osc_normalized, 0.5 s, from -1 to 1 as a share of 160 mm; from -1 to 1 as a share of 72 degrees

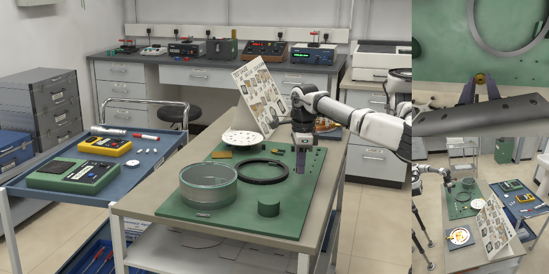R 524 150 74, 1 1 -100, 29 -96 0, 24. Base. Camera 342 1399 632, 34 -87 -35, -93 -36 -2

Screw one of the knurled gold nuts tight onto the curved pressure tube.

[0.073, -0.608, 0.291, 0.001, 0.002, 0.045, 0.99, 0.000, 0.000, 0.000]
